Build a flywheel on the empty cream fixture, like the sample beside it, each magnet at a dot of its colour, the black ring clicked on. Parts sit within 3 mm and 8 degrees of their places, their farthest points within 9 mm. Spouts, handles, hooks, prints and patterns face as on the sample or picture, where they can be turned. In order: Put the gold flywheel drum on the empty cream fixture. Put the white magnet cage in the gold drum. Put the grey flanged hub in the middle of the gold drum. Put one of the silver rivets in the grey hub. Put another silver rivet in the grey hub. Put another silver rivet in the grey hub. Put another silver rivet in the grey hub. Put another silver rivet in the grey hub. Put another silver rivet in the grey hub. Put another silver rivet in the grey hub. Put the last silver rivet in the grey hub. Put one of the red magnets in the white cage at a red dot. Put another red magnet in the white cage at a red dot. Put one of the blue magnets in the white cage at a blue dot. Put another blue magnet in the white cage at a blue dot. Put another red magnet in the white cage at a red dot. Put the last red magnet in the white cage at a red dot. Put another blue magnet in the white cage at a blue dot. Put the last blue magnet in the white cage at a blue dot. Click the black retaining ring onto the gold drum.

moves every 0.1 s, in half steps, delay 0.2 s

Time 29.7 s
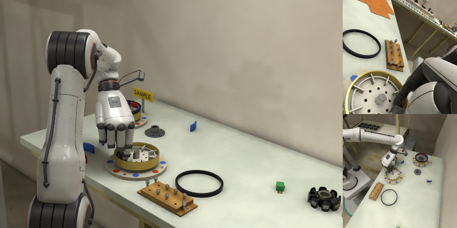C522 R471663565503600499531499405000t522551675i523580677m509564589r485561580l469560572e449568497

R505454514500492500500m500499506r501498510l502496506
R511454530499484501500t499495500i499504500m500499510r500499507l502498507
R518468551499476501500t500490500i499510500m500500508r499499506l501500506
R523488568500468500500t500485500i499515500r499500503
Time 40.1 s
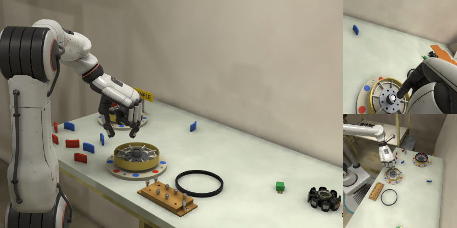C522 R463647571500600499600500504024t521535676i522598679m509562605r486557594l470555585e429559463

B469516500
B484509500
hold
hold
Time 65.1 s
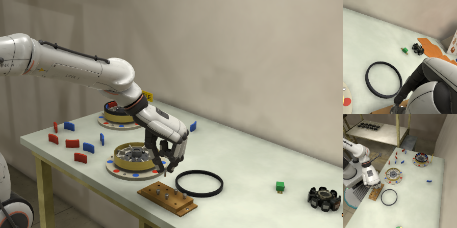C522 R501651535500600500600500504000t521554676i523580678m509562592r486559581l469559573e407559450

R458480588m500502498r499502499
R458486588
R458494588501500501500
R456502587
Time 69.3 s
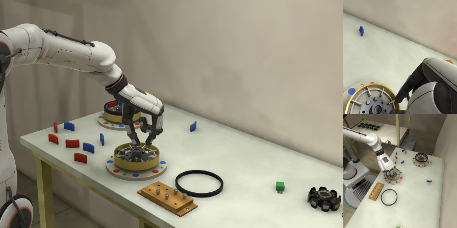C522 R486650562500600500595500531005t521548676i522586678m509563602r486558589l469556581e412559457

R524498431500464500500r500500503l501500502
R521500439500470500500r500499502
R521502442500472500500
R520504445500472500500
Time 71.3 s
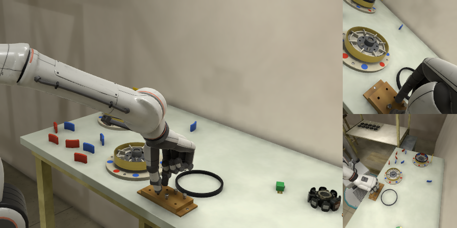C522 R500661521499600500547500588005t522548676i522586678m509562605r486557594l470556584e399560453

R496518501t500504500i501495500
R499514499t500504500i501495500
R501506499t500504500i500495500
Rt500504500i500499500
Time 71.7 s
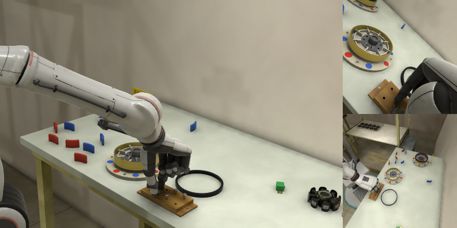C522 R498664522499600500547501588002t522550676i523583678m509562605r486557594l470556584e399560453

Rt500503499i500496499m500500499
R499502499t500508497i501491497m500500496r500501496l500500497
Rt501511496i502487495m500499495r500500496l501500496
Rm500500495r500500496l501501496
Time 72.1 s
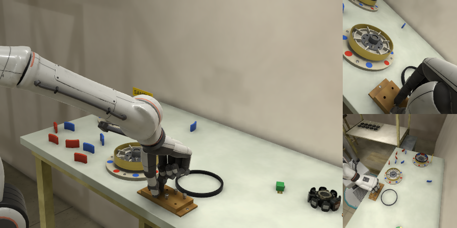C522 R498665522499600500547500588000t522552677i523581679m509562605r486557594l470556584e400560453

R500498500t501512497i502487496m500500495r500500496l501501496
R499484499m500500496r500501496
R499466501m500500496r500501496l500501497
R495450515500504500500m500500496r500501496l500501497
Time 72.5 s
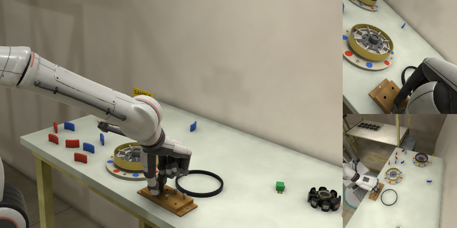C522 R498665522499600500547500588000t521553676i523579678m509562599r486557588l470557579e400560453

R489446536500506500500
R482452567500510500500t502512496m500500496r500501496l500501497
R476464588500514500500
R471480597500518500500m500501496r500501497l500501498
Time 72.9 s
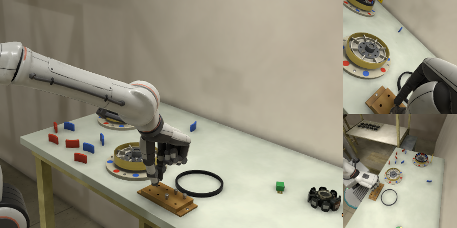C522 R497656526500600500549500587000t521553677i523579678m509562594r486558583l469558575e397561451

R470490602503518500500r499502498
R471500603503518500500
R471508597503516500500
R477518579503514500500
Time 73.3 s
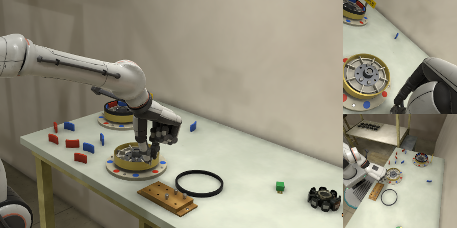C522 R491651546499600499560501580000t521553676i523579678m509563590r486559580l469559573e402560449

R484524557503510500500
R491524532
R495516512501502499500
R499508501
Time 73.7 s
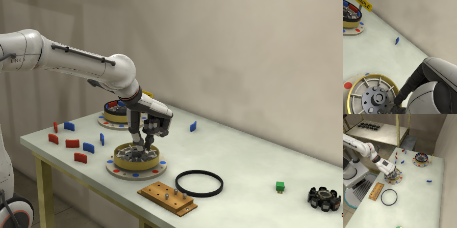C522 R487654563499600499568502573000t521553676i523579678m509564589r485560580l469559573e411559455

hold
hold
hold
R500500497
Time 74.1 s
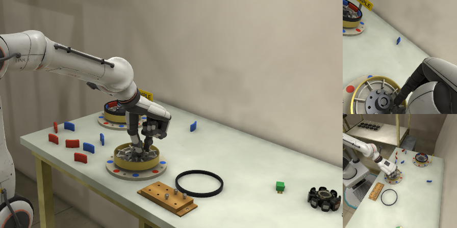C522 R486657565499600499569501573000t521553676i523579678m509564589r485560580l469559573e412559457

R500502497
R500506497
R500508497
R500506497
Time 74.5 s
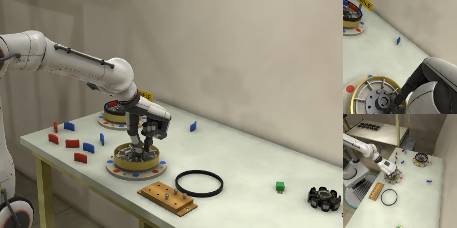C522 R486657565500600499568501573000t521553676i523579678m509564589r485560580l469559573e412559457

R500504497
R500504497
hold
R500500500
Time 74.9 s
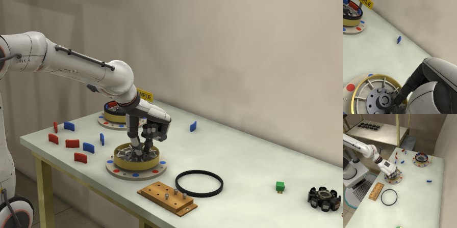C522 R486659565499600499568501573000t521553676i523579678m509564589r485560580l469559573e412559457

hold
hold
hold
Rt501509498i501491497
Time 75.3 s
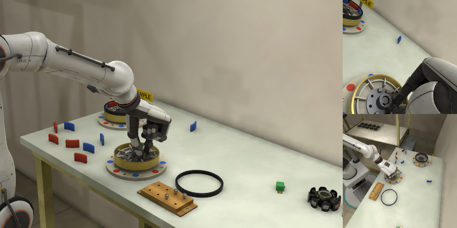C522 R486659565499600499568501573000t521553676i523579678m509564589r485560580l469559573e412559457

R500500497500498500500t500503499i500497499
Rt500499500i500501500
Rt500499500i500501500
Rt500498500i500501500
R500496497t500497500i500502500
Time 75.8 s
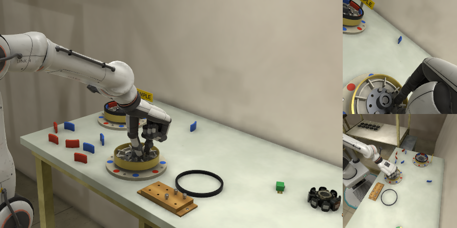C522 R486659565499600499568501574000t521552676i523581679m509564589r485560580l469559573e412559457

R500486497t500495500i499504500
R502474496
R511468479501494499500t500499500m500501505r500500504l501497504
R522472462500486500500m500499506r500498505l500498504
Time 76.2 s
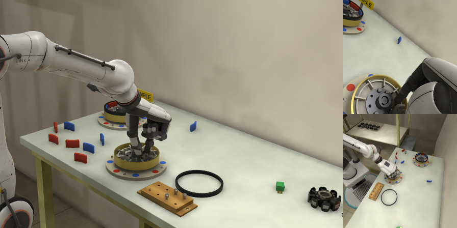C522 R486657565499600499568501573004t521548676i522584679m509563589r485560580l469559573e412559457

R535480445501482501500m499498511r500500507l501498508
R538490437501480501500i500500499r500499506l501499505
R543496430500476500500m499501505r500500505l501500502
R544498426499474499500m500500503l501500502
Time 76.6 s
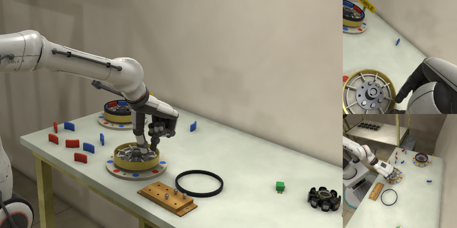C522 R493652555499600500558500581005t521548676i522586679m509561600r486559588l469556580e408559453

R547500424499474499500m500500503r500500503l501499503
R549502422499474501500m500500503l501499504
R550508421499472501500m499500503r500499502
R550518421497472500500r500499502
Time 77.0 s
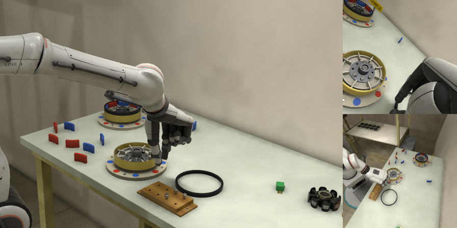C522 R501652541500600501544499590005t521548676i522586678m509562603r486559591l470555583e407559455

R543524430497476500500
R532530448497482500500i501500500r500499501
R521530466497488500500
R508524482
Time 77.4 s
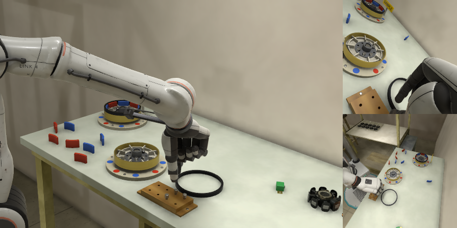C522 R511657525500600501525499597005t521548676i523586678m508562606r486557594l470555585e415559460

R502516493
hold
hold
hold
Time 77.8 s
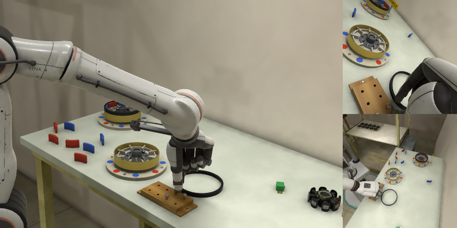C522 R513660522499600500523500597005t521548676i523586678m508562606r486557594l470555585e418559460

R494502500
R487508501
R487514501
R490516501t500502500i500499500
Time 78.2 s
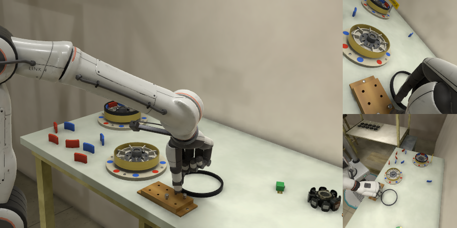C522 R512661522499600500523500597005t521548676i523586678m508562606r486557594l470555585e418559460

R494516500t500505500i500496500
R497514500
R500508500t500504500i500496500
Rt500504500i500496500
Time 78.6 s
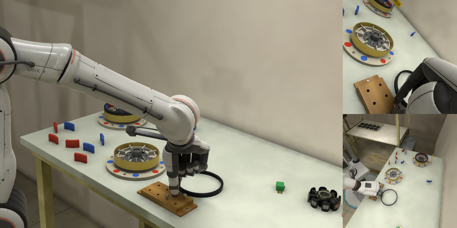C522 R510664523500600500523500597000t521551677i523583678m508562606r486557594l470555585e418559460

Rt500503499i500498499m500500499
Rt501507497i501494497m500500496r500501497l500501497
Rt501511496i501490496m501499495r500500496l501500496
Rm501500495r500500496l501501496
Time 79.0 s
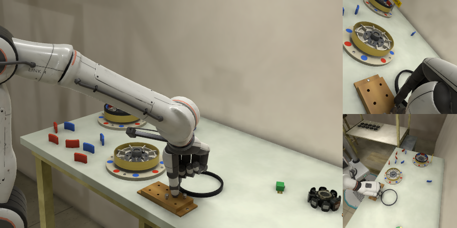C522 R510665523499600500523500597000t521552677i523581678m508562605r486557594l470555585e418559461

R499496499i501490497m501500495r500500496l501501496
R499482499m500500495r500500496l501501496
R499464501m500500496r500501496
R491446511500502500500m500500496r500501496l500501497
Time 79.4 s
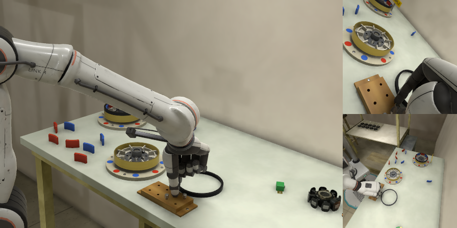C522 R510665523499600500523500597000t521553676i523580677m509562599r486557588l470557579e418559460

R481436524500506500500m500500496r500501496l500501497
R466436549500514500500m500500496r500501496l500501497
R452444569500520500500m500500496l500501497
R444458582500524500500m500501497r499502498
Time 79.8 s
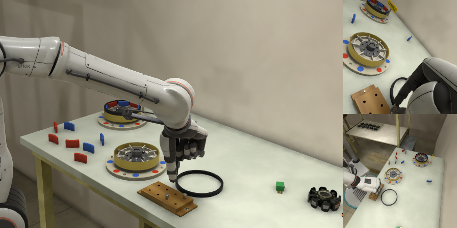C522 R508653527500600500526500596000t521553676i523580677m509562594r486558583l470558575e413559459

R441470587500526500500
R441480587503526500500m500502498r499502498l500501499
R441488584503524500500
R444496582503524500500
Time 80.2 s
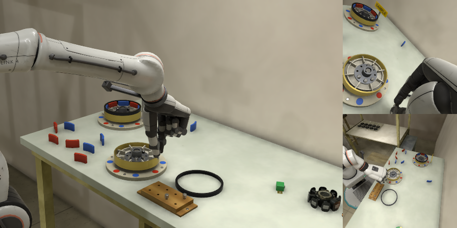C522 R494645547500600499545501589000t521553676i523580677m509564590r486560580l469559572e405559452

R445498580503524500500
R444508579503522500500
R446524577503522500500
R456540565503520500500
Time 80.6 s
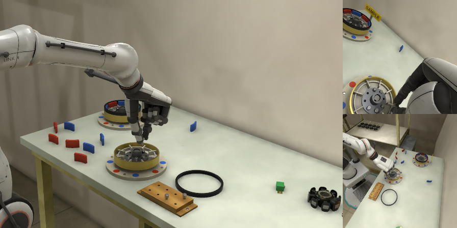C522 R484645563500600499559501581000t521553676i523580677m509565589r486561579l469560572e408559452

R473550539503512500500
R488546516503506500500
R496532504
R499516499
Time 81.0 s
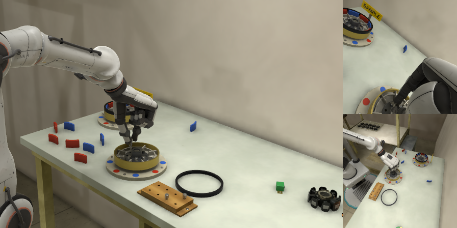C522 R476654575500600498568501574000t521553676i523580677m509565589r486561579l469560572e413559458

R502504496501500501500
hold
hold
hold
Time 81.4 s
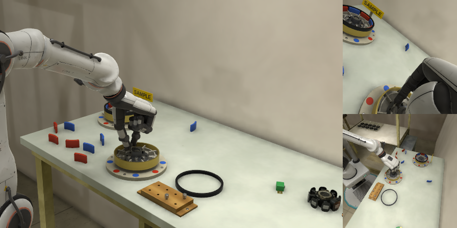C522 R475657575500600499568501573000t521553676i523580677m509565589r486561579l469560572e414559459

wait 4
R500502497501500499500
R500506497503500497500
R497508497
R499506499501500499500
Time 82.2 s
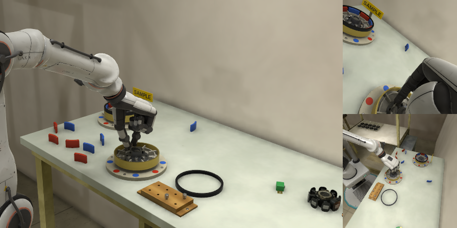C522 R476658575500600500568500573000t521553676i523580677m509565589r486561579l469560572e414559459

R501504499
R500504497
R500504497
hold
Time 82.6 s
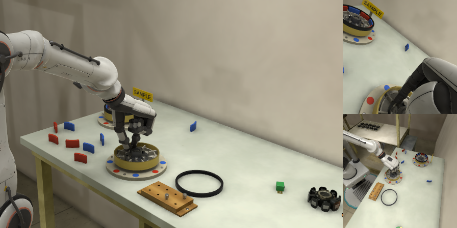C522 R475659575501600501568499573000t521553676i523580677m509565589r486561579l469560572e414559459

hold
hold
Rt500505498i501495498
Rt499500500i500499500
R500498497500498500500t500499500i500501500
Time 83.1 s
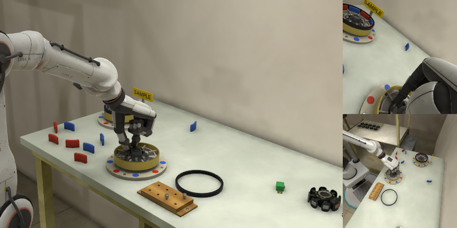C522 R475660575501600501568499573000t521553676i523580677m509565589r486561579l469560572e414559459

Rt500499500i499502500
Rt501498500i500502500
R500496497
R500486497t500499500i500502500
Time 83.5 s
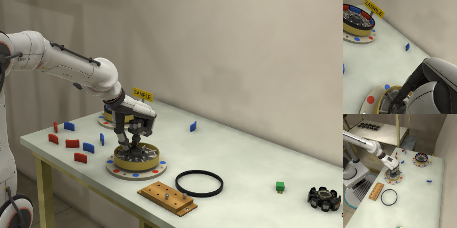C522 R475660575501600501568499574001t521551676i523582678m509565589r486561579l469560572e414559459

R502472496t500499500m500499502r500499502l500499502
R510462481500494500500t500498500m500501505r501496504
R519460462500486500500i499501500m500499507r500498509l501497507
R529472445500480500500t500498500m499498511r500499506l502496506
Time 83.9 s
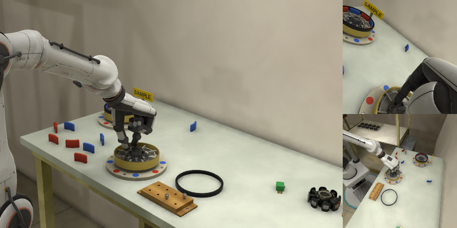C522 R476656574501600501567499574003t521550676i523584678m509564590r486560581l468559573e412559457

R534484436499476501500i499501500r500500504l501498507
R537490433499476501500m500501505r500500503l501499506
R537494433499476501500m500500503r500500503l500501504
R535496431500474500500m500500503r500500503l500500503
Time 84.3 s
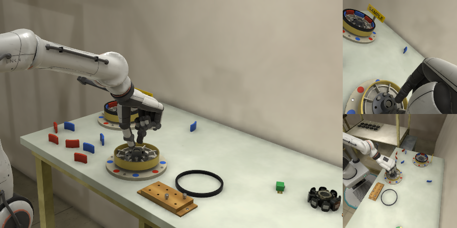C522 R482651563500600501555499583005t521547676i522585678m509562601r486557588l470555581e407559451

R537500430499472501500r500500503
R540500427497472500500m500500502r500500503
R543500422497470500500l501500500
R545502415497468500500
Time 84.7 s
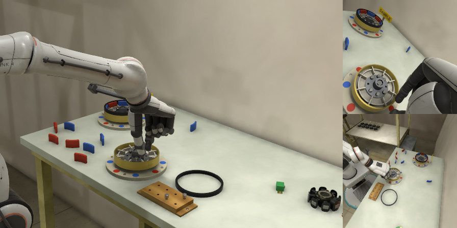C522 R490650548500600501538499593005t521547676i522586678m509562604r486557592l469555585e404560452

R550508408497466500500
R550520408496464501500
R546530416496466501500
R535536434496474501500
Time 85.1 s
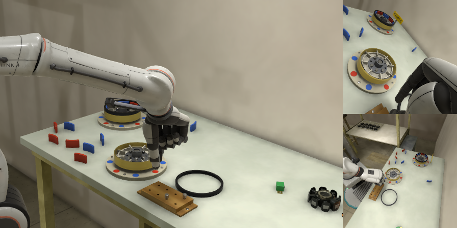C522 R498650532501600502518498598005t521547676i522586678m509562605r486557594l470556585e406559456

R524540452494482502500
R512534474494490502500
R505522490
R500508497
